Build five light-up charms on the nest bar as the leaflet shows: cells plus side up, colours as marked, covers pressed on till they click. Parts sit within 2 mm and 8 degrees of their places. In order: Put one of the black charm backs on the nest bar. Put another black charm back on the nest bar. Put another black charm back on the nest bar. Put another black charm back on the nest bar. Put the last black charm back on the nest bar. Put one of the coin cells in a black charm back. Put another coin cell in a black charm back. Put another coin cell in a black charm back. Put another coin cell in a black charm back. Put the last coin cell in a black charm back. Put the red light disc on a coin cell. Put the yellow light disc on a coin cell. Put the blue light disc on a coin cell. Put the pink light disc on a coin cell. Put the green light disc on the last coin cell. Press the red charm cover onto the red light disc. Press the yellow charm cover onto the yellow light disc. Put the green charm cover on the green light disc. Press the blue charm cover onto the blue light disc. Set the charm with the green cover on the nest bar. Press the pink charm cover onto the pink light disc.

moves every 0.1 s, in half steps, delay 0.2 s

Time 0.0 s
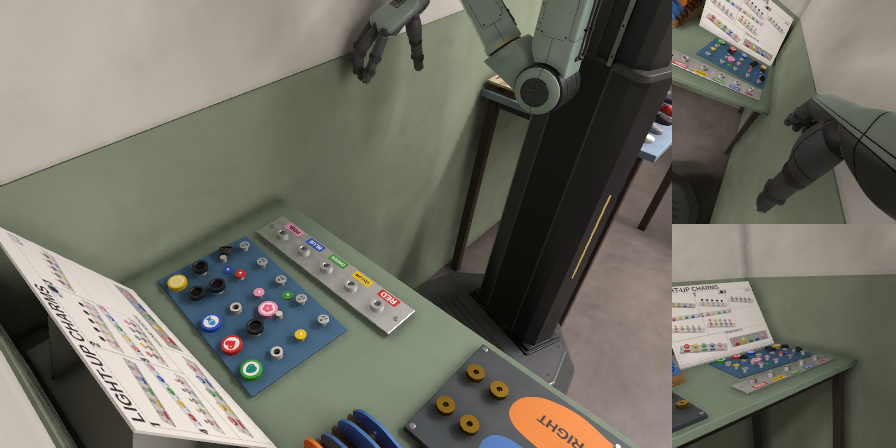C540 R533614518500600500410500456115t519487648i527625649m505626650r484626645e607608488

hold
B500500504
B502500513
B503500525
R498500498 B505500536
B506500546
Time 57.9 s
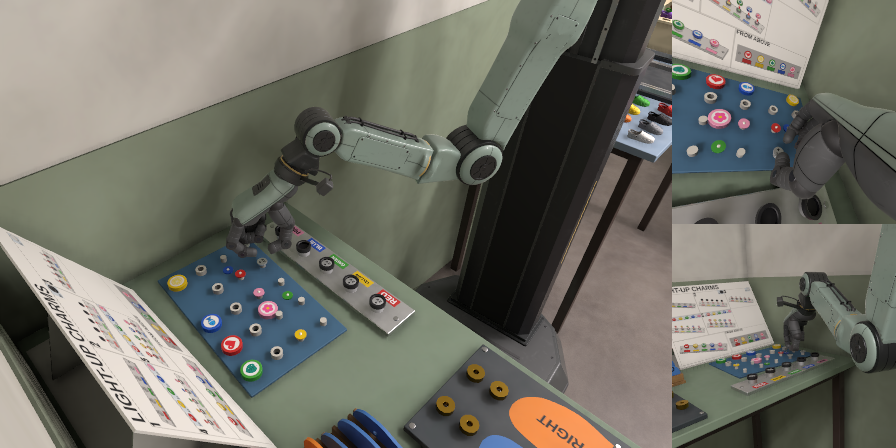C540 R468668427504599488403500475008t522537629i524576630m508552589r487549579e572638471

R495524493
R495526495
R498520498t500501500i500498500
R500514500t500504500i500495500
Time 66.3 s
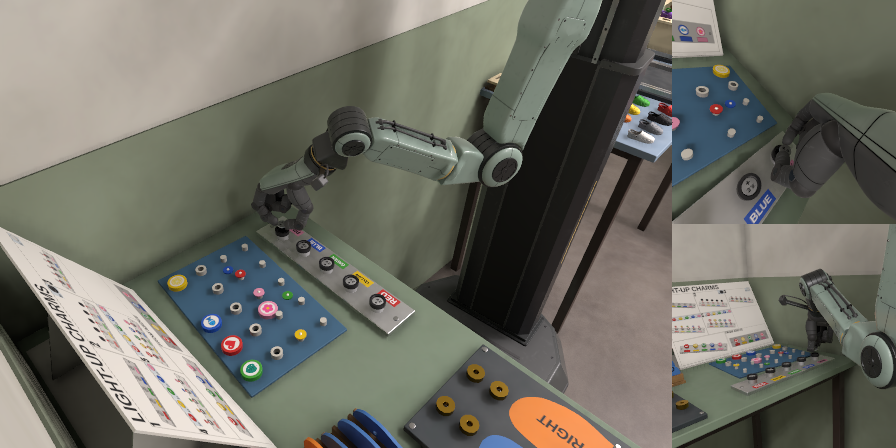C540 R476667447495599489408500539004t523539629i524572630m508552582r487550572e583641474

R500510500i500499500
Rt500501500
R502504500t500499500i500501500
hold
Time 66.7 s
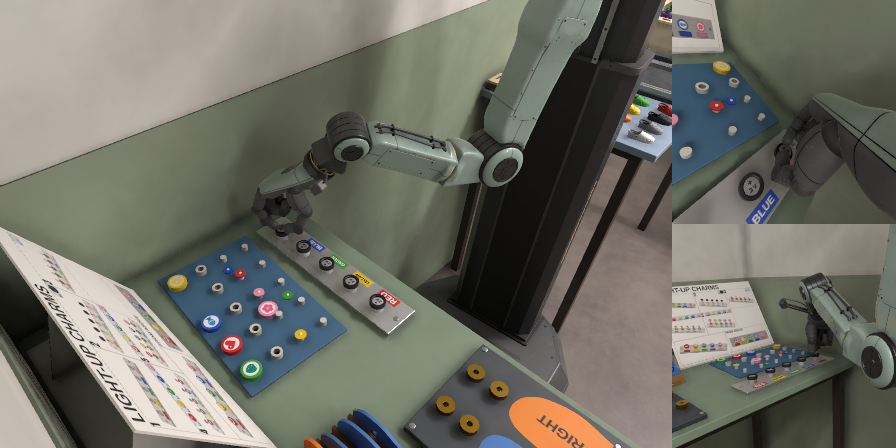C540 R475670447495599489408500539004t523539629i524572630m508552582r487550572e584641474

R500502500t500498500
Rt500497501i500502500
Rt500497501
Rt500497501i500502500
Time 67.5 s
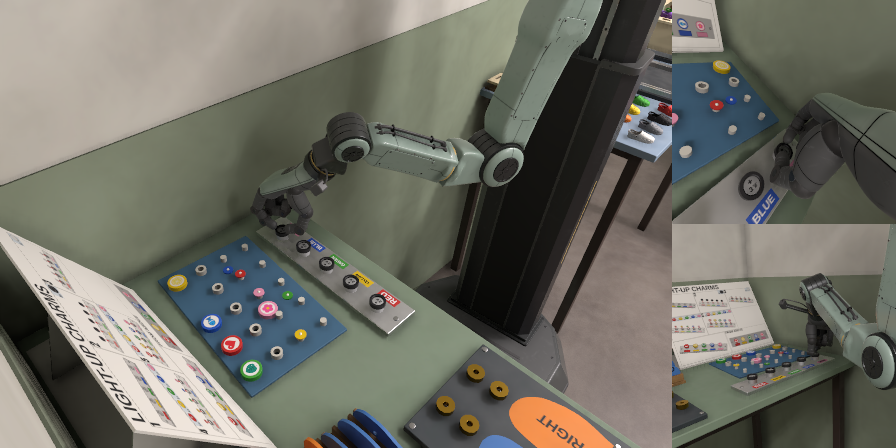C540 R475670447495599489408500539008t523537628i524575630m508552582r487550572e584642474

R492482487500486500500t500499500i500501500m500500501r500500501
R484480473500474500500t499502499m500500508r500498507
R474486458500462500500t500502499i500499500m500500507
R465494445498452500500t500502499i500497499m500500502r500500502
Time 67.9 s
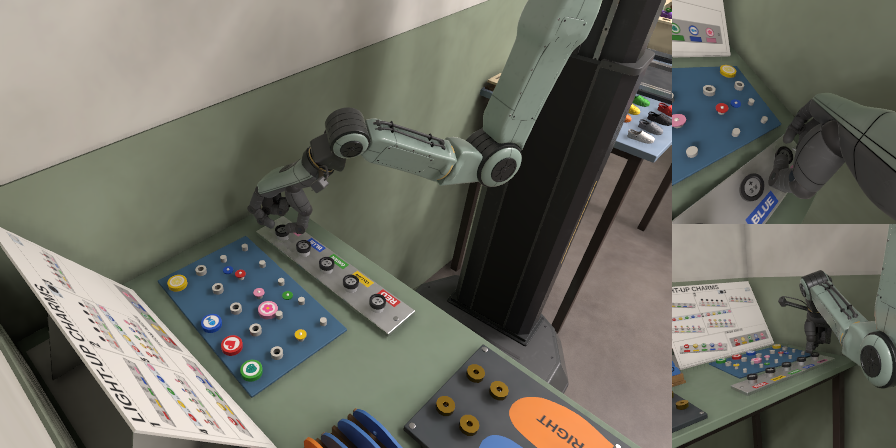C540 R474668445496599489405500532011t523534629i524576630m508552583r487550573e583641474

R461498436498448500500t500502500i499500500m500500502r500500502
R461500434500446500500
R461502434500446502500
R464504438498450502500
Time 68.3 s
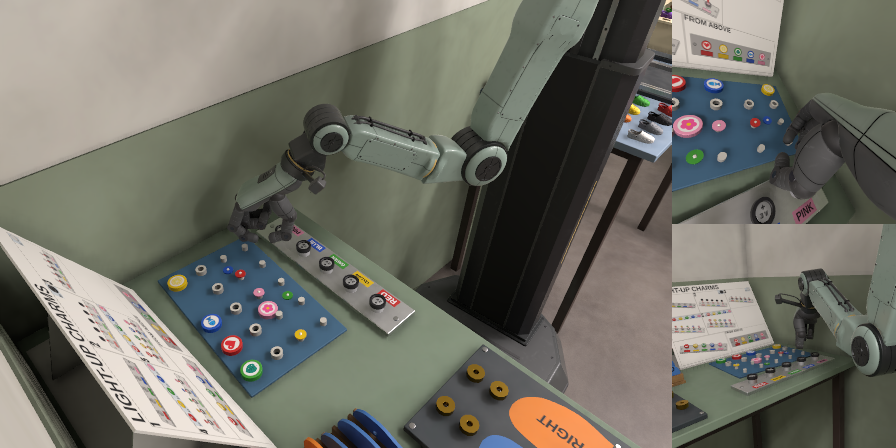C540 R467667432501599489400501496008t522536628i524575630m508552589r487548579e574639471

R471506451498460500500
R479508467498470500500
R490506482498484502500
hold
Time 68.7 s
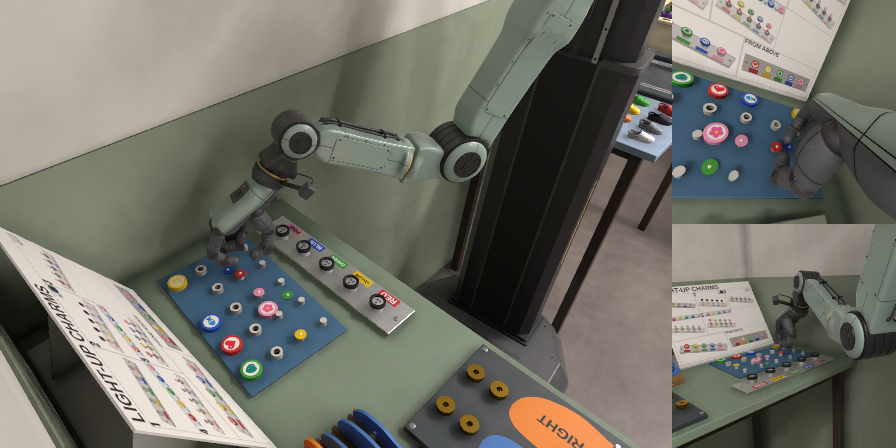C540 R460668420505599490407501462008t522537628i524576630m508552590r487548580e563635468

R502500500498500500500
hold
hold
hold
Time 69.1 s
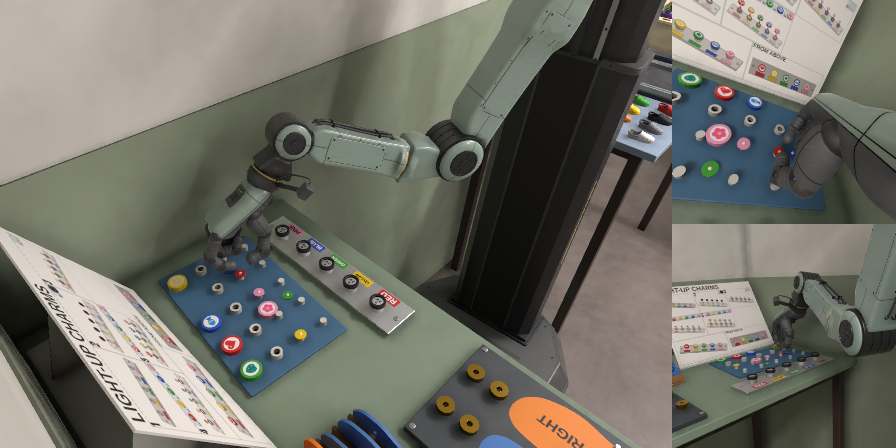C540 R459668419505599489409500458008t522537628i524576630m508552590r487548580e561634467

hold
R497512495
R493522493
R495524493
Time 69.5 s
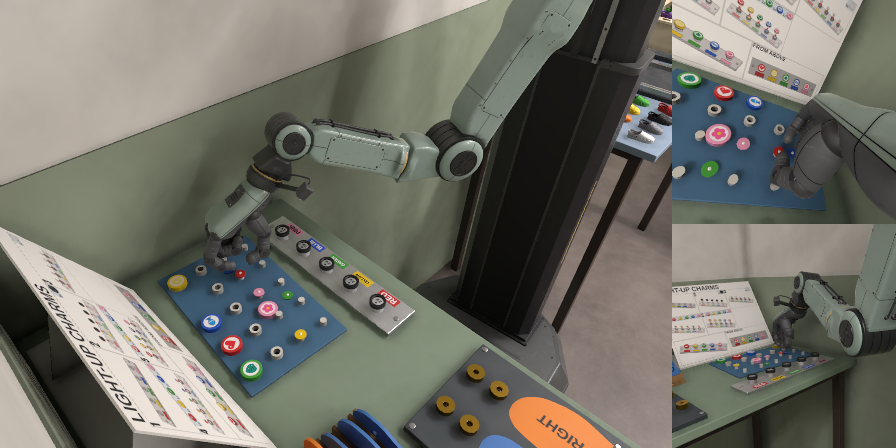C540 R459669419505599489409500458008t522537628i524576630m508552590r487548580e561634467

R498522498i500499500
R500514500t500504500i501495500
R500506500
Ri501495500
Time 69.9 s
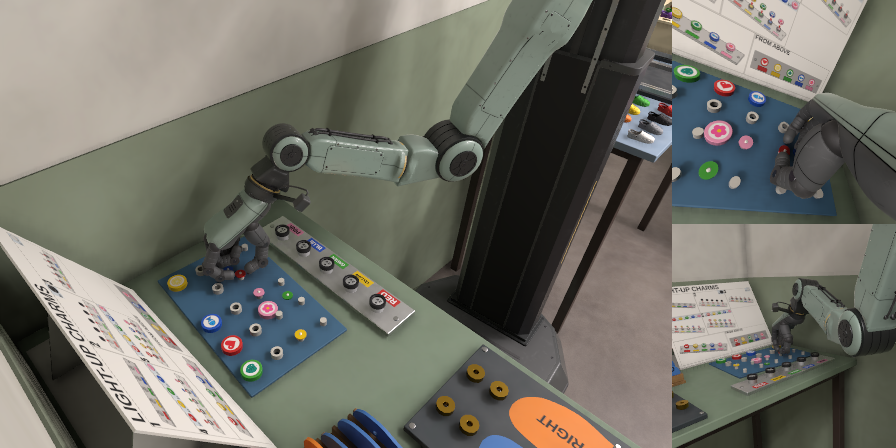C540 R458674418506599489409501458007t522537628i524575630m508552590r487548580e561634467

Rt500498500i500499500
Rt500499499i500499499m500500497r500501498
R502502500t500500499m500500496r500500496
Rt500502499i500498499
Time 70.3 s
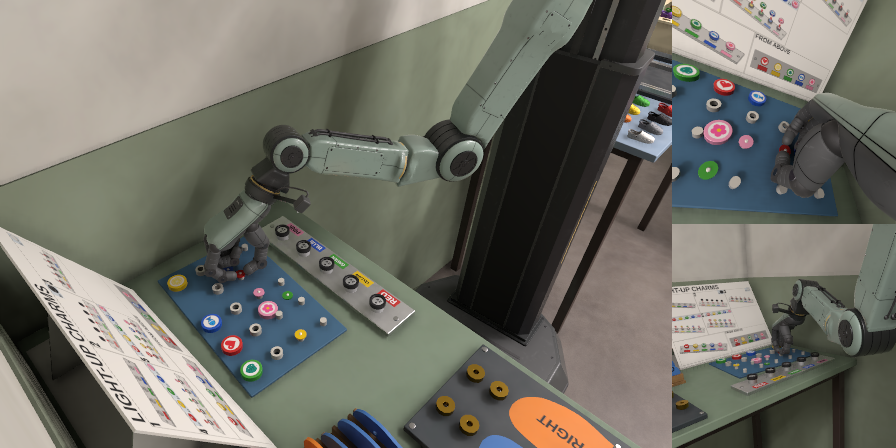C540 R458674418505599489409500458004t522539629i524571631m508552590r487548580e561634467

Rt500502500m500500496r500500496
hold
R500498500m500501497r500501498
R500494500
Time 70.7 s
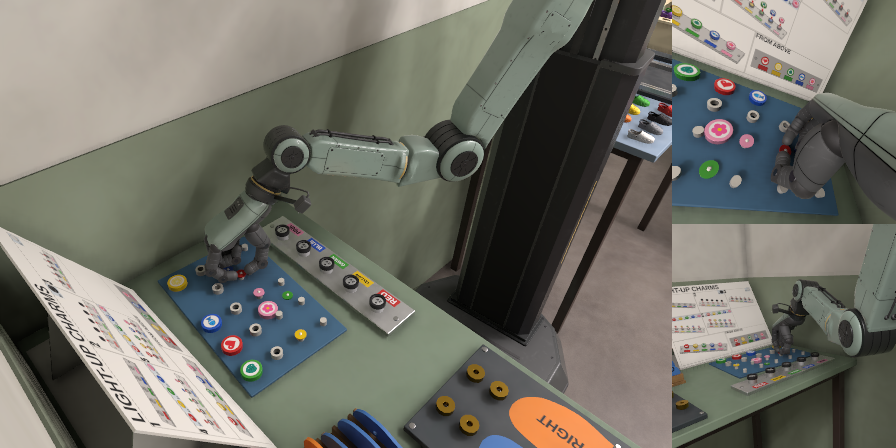C540 R458674418505599489409500458004t522539628i524571630m508552585r487548575e561634467

R500490500r500501499
R502486498
R517476494
R536468491
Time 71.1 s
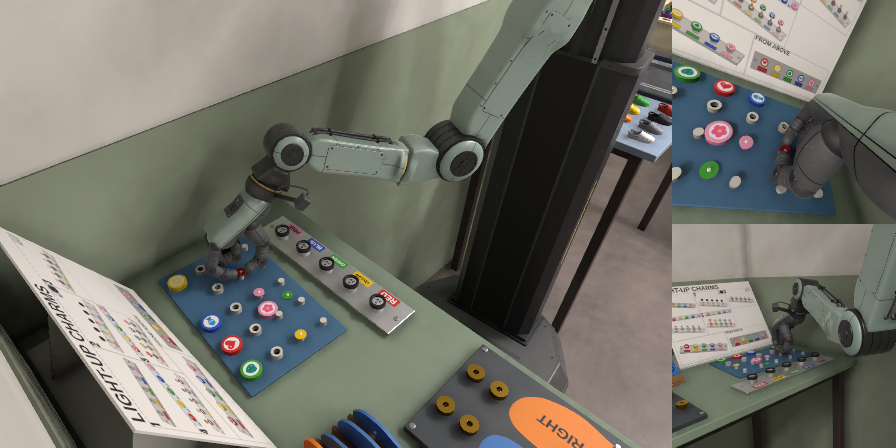C540 R458673418505599489409500458004t522539629i524571630m508553583r487550573e561634467

R563476483
R587488474
R597498471
R599502472
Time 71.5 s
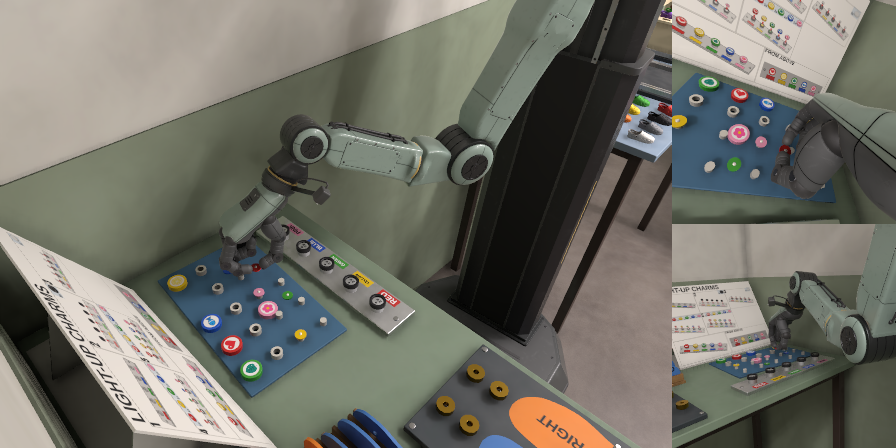C540 R468667415505599489409500458004t522539629i524571630m508553583r487550573e566636467

R599502472
R597502471t500503499m500500499
R597500471r500500499
R599500472
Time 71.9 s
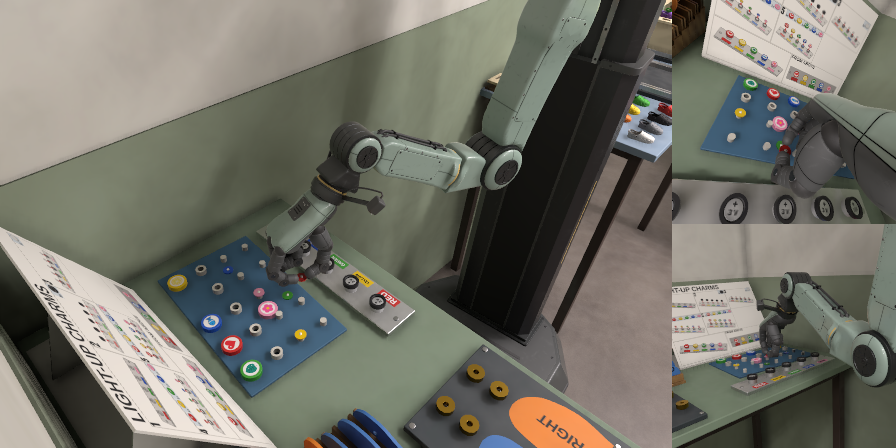C540 R490667409504599489409500459004t522539629i524571630m508553582r487550573e582641470

R597502471
R593502473
R578500479
R559500484
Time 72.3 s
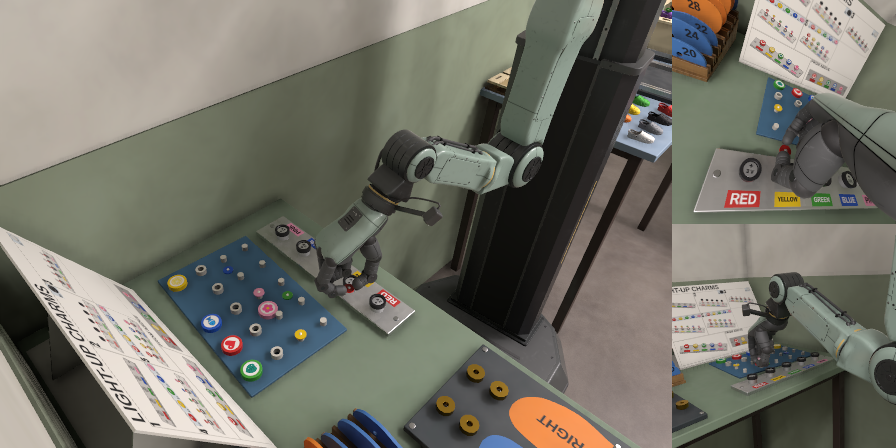C540 R512667402504599489409500459004t522539629i524571630m508553582r487550572e595643475

R532502490
hold
R498500500
hold
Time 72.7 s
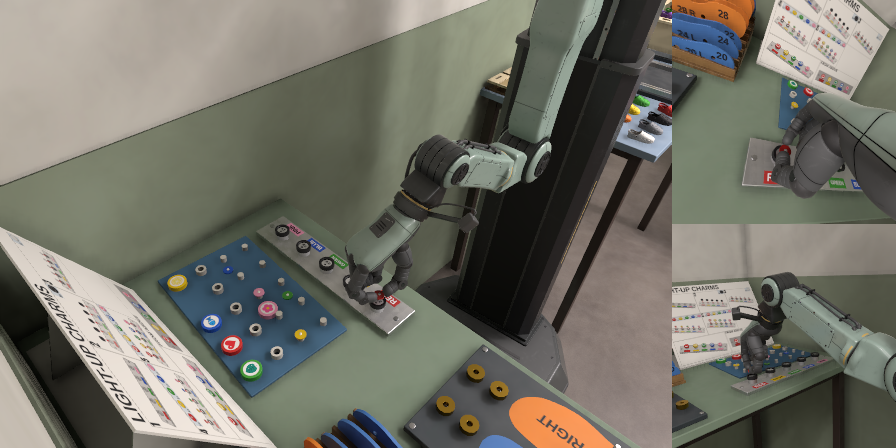C540 R522668400505599489409500459004t522539629i524571630m508553582r487550572e601643479

hold
hold
R500508500
R500514502
R500514502
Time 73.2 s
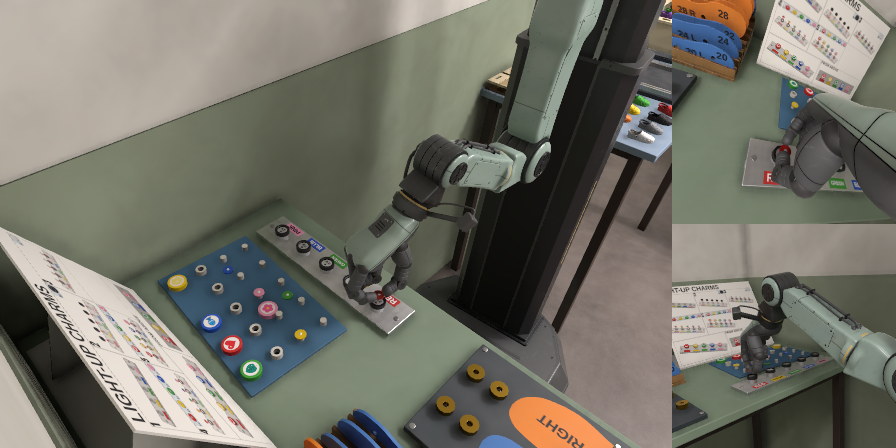C540 R522668400505599489409500458004t522539629i524571630m508553582r487550572e601643479

R500510500t500501499i500499500r500500501
R500506500r500500501
R500504500t500499500i500501500r500500499
R500502500r500500499
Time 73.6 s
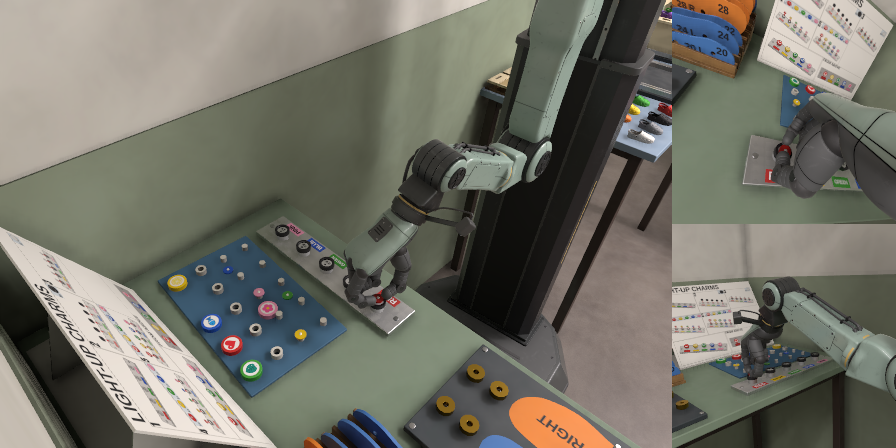C540 R522670400505599489409500458004t522539629i524571630m508553582r487550572e602643480

Rt500499501i500502500
Rt500498501
Rt500497501i500502500
Rt500496501
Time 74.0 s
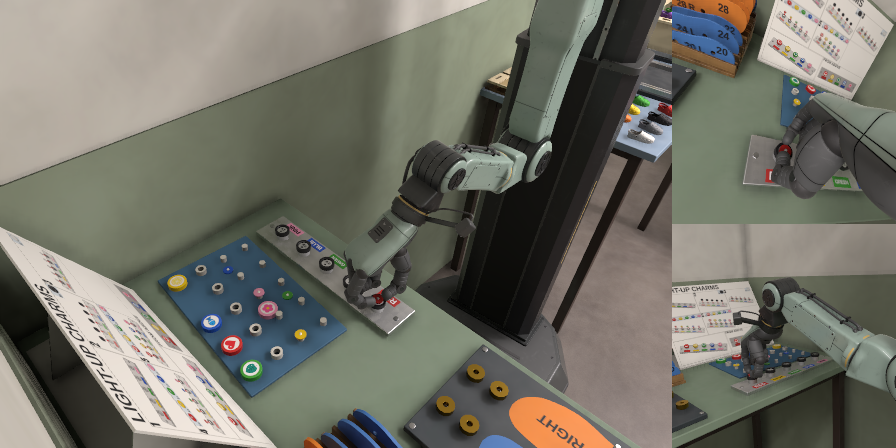C540 R522670400505599489409500458005t522539628i524572630m508553582r487550572e602643480

hold
R500500500t500495501i499502500
R500496500
R496490497i500501500
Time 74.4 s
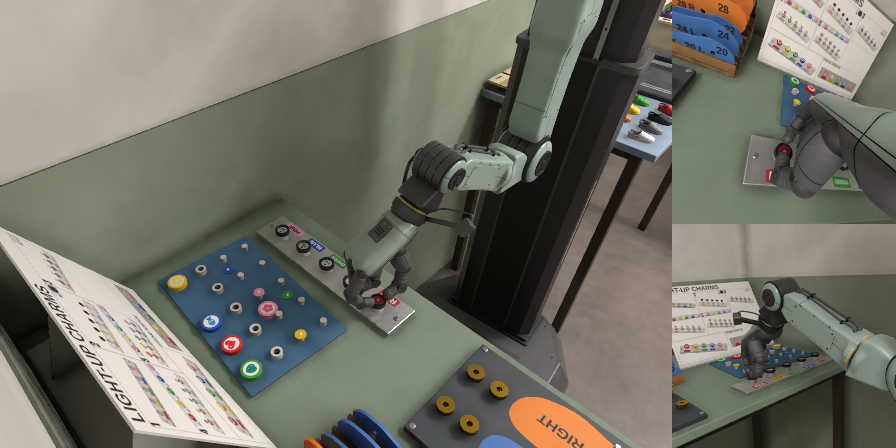C540 R522670400505599489409500458008t522536628i524574630m508553582r487550572e602643480

R477482489500498500500t501500500i500501500m500500501r500500501
R455480477500496500500t500502499m500499508r500499508
R430486466500494500500t500501499i500499500
R413496457500494500500t500502499i500497499m500500503r500499503
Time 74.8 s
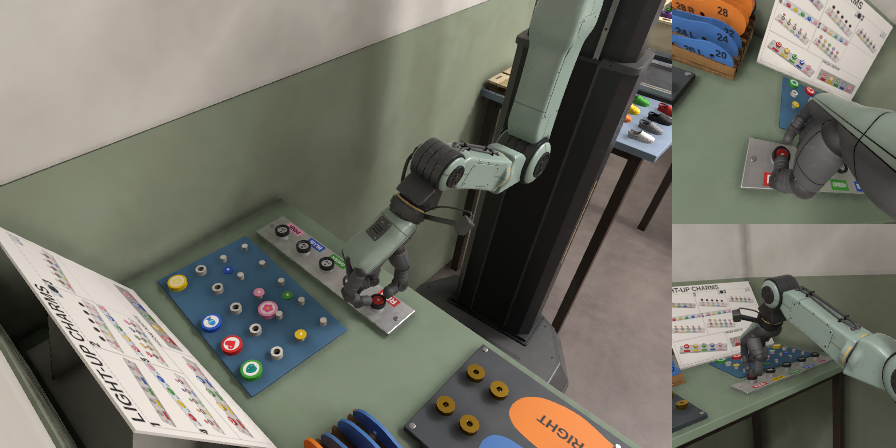C540 R520668399505599489409500458013t522533629i524575630m508553582r487550572e599643478

R406500454500494500500t500501500i500500501m500501501r500500501
R409502457500494502500i500500501
R424504463500494502500t500502500i500499500m500500499r500500499
R443508474i500501500m500500501r500500501
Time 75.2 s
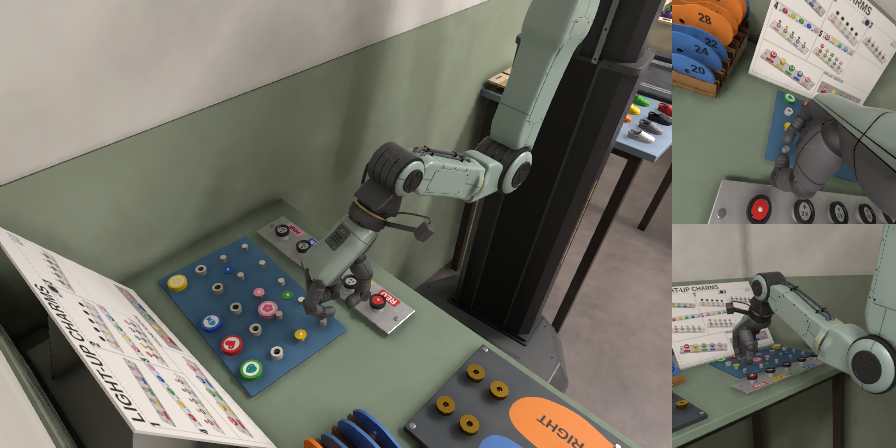C540 R502667390507599490412501453009t522535628i524574630m508552588r487548579e585641466

R470506486498498502500r500500501
hold
hold
hold
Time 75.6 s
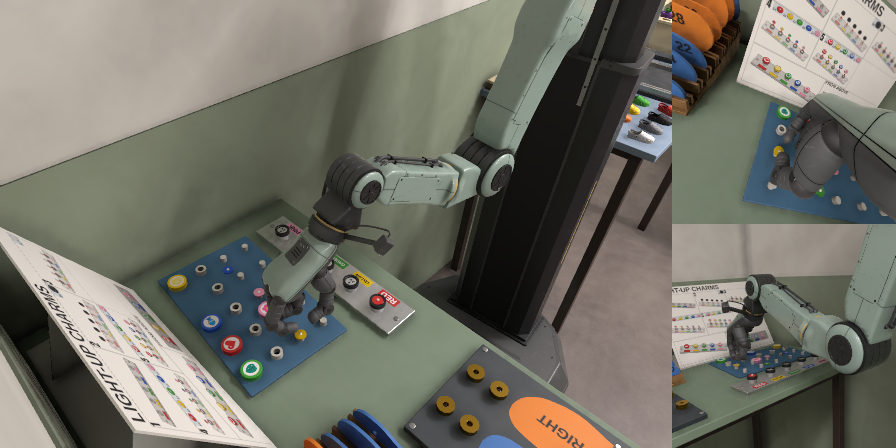C540 R489668384507599490413501450008t522537628i524575631m508553589r487548580e574637459

R499512496t500500501
R495524491
R495526493
R498522498t500501500i500498500
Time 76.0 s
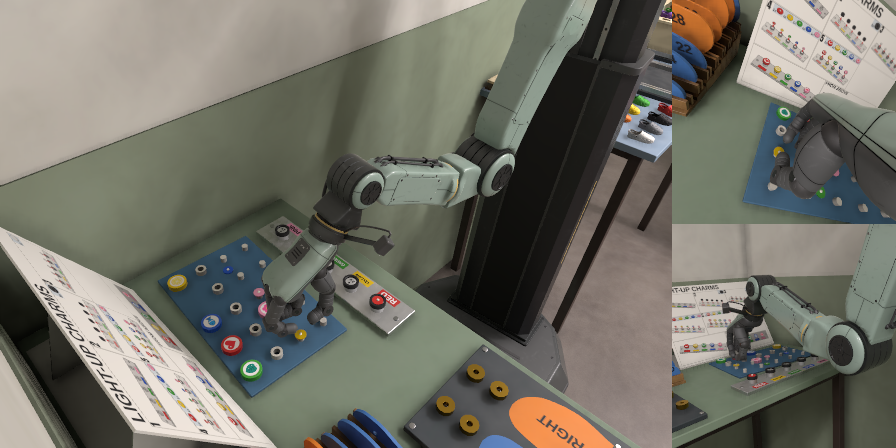C540 R489669384506599489413500450008t522537628i524576631m508553590r487549580e575637459

R500514500t500504500i501495500
R500508500i501495500
Ri501495500
Rt500498499i500499499
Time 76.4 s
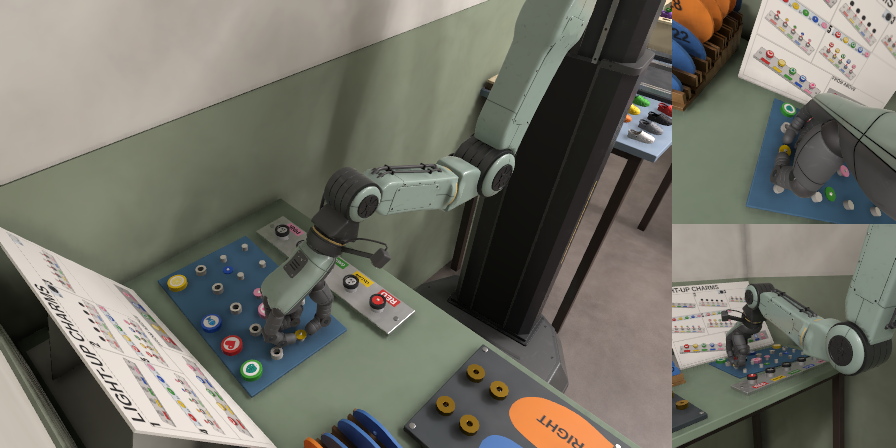C540 R489674383507599489413500450006t523538629i524574631m508553590r487549580e575637459

Rt500501498i500498498m500500498r500500498
Rm500499496r500500496
Ri500498499
Rt500502500i500498500m500500496r500500496
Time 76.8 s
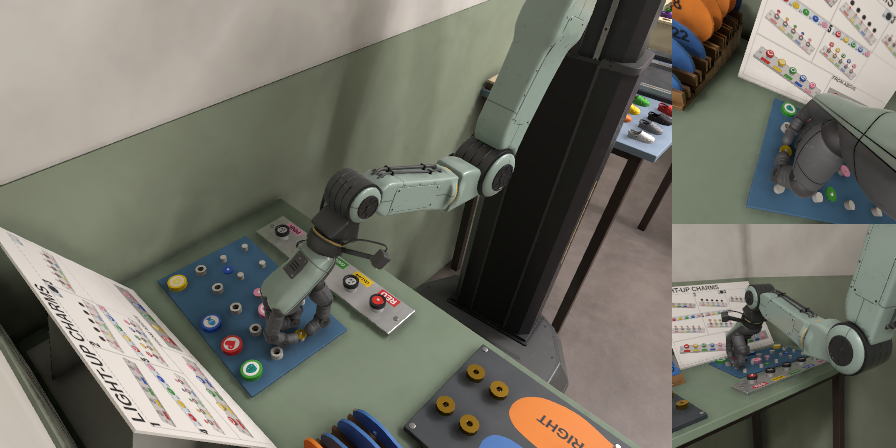C540 R489674383506599489413500450004t522539628i525571630m508553589r487549579e575637459

Rm500500496
R500498500r500501497
R500494500t500503499i500497499m500501498
R500490500
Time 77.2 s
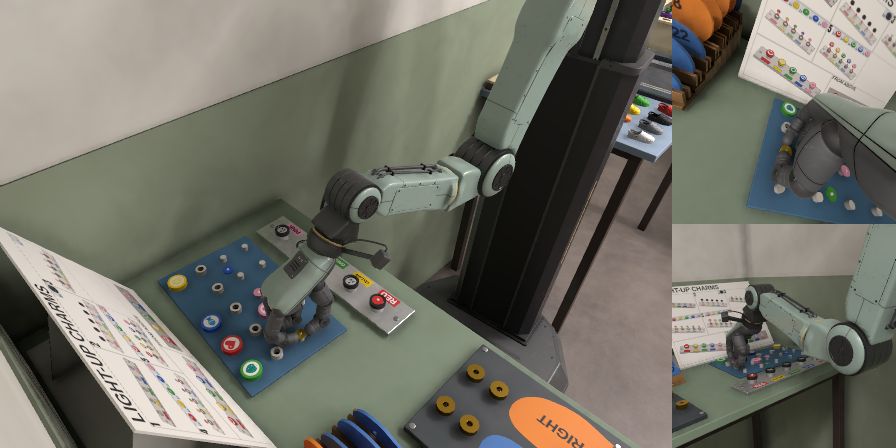C540 R489674383506599489413500450003t522539628i524571630m508552584r487549574e575637459

R501484504t500502499
R514474518
R527470534
R544478557i500498499
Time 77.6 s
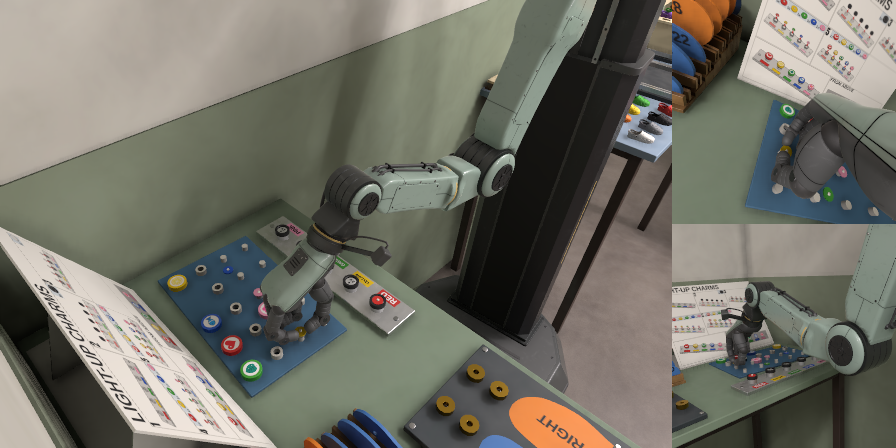C540 R489672383506599489413500450004t522539628i524570631m508553582r487550573e575637459

R558490575
R565498584
R563502584
R553502570
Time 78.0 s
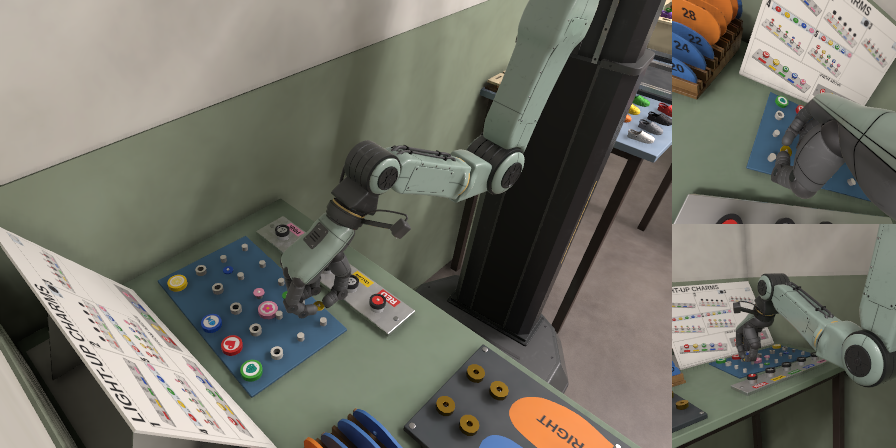C540 R498667395506599489413500451004t522539628i524570631m508553582r487550573e584641467

R539502552t501503499
R522502527
hold
hold
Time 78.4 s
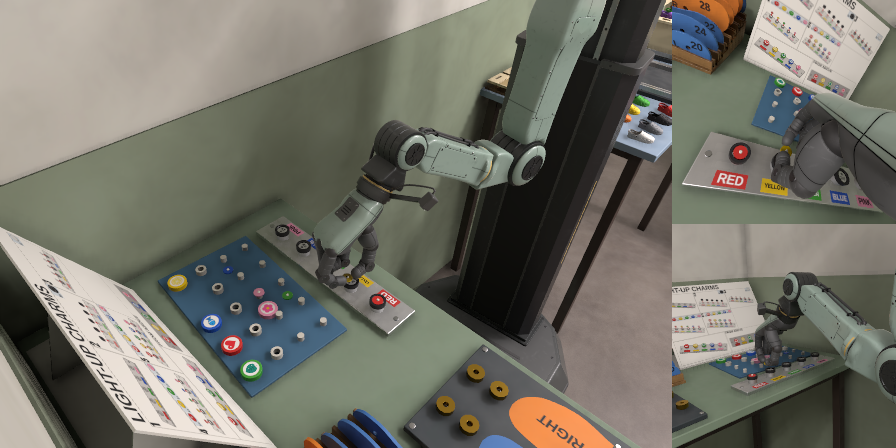C540 R509667410506599489413499451004t522539628i524570631m508553582r487550573e598643478

hold
R500508500
R500514500
R500514500
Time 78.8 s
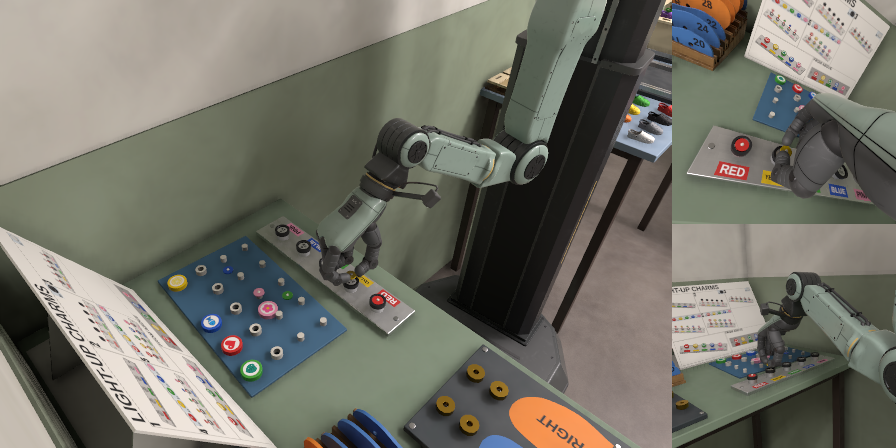C540 R510667411506599489413500450004t523539629i524570631m508553582r487550573e598643478

R500510500t500502499
R500506500t500501500i500499500
R500504500t500499500i500501500
hold
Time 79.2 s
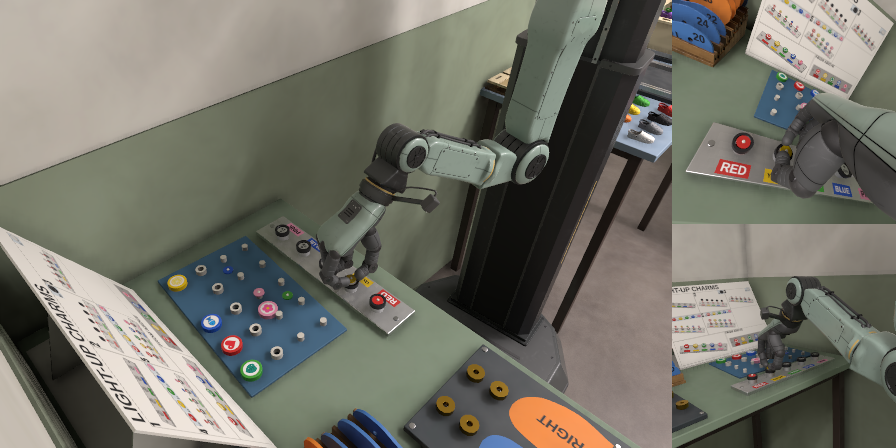C540 R510670411506599489413500450004t523539629i524570631m508553582r487550573e599643479

Rt500498500i500502500
hold
R502500500t500496500i499503500
Rt500496501i499504501
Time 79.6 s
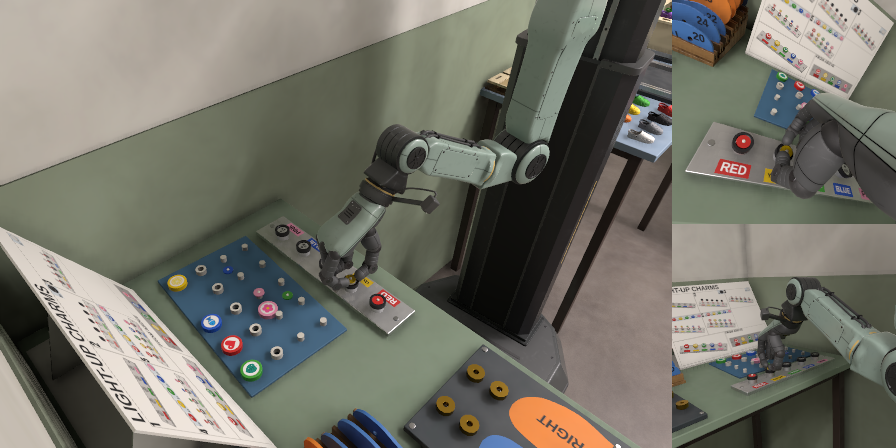C540 R510670411506599489413500450005t523539628i524571630m508553582r487550573e599643479

Rt500496501i499503500
Ri499503500
R498496500t500498500
R496490499t500498500i500501500
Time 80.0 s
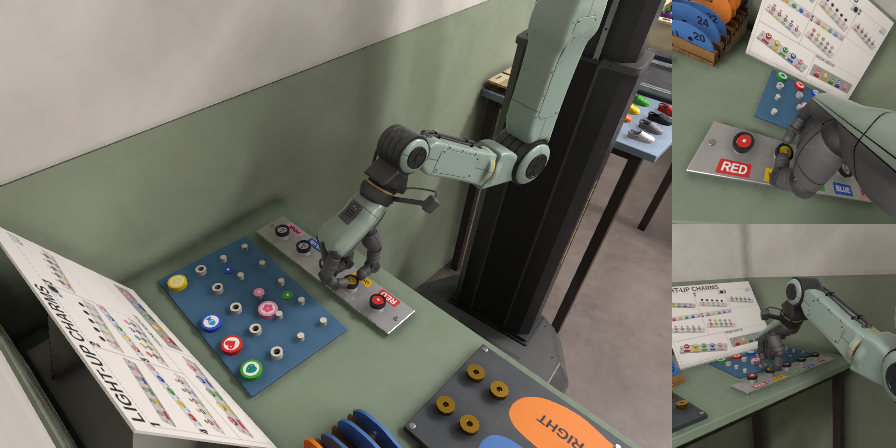C540 R511670411506599489413500450010t522535628i524574630m508553582r487550573e599643479

R475482505t500501500m500500502r500500502
R450480511500498500500i500499500m499499508r500499507
R421486517500496500500t500501500
R402494520500496500500t500502499i500497499m500500503r500500503
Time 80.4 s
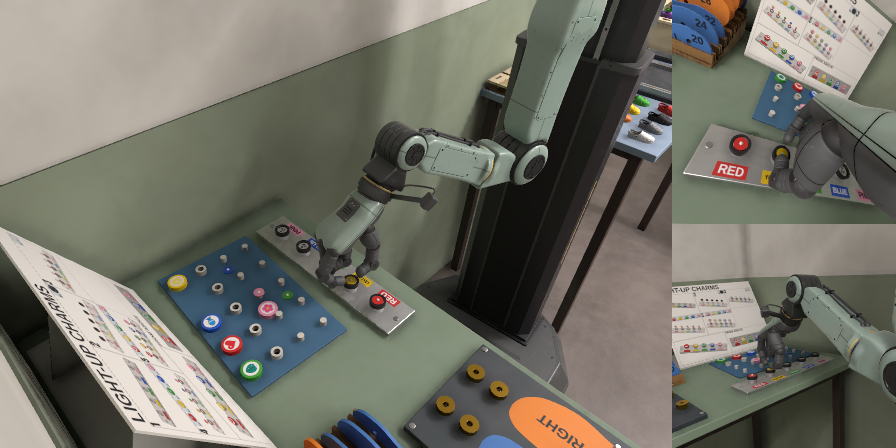C540 R508668411506599489413500450013t522533628i523576630m508553582r487550573e597643478

R396498522500496500500t500501500i500499500m500500501r500500501
R396500522500496502500
R394500523502496502500t500502501i500501501m500500501
R394500523502496502500i500501500
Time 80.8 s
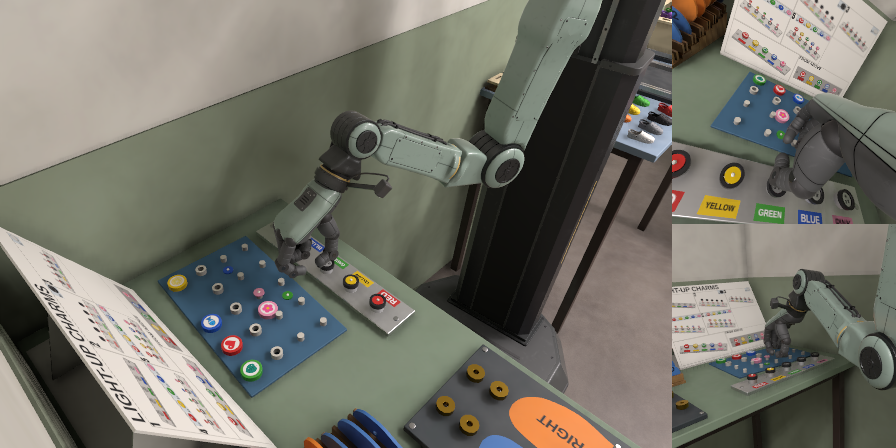C540 R488667416507599489415501448009t522535628i524574630m508552588r487549579e582641472

R396502522500496502500
R400508520
R419516517500498502500
R444522512
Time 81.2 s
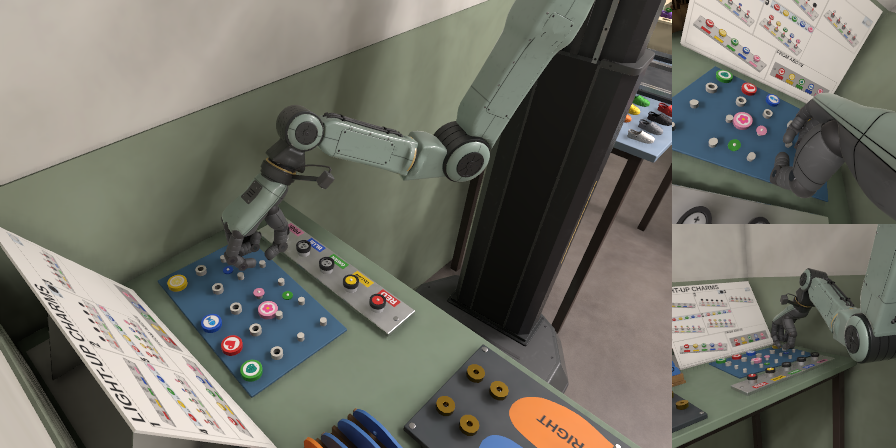C540 R465667421508599490417501444008t523537629i524576630m508552589r487549579e563635470

R473516506
hold
hold
hold
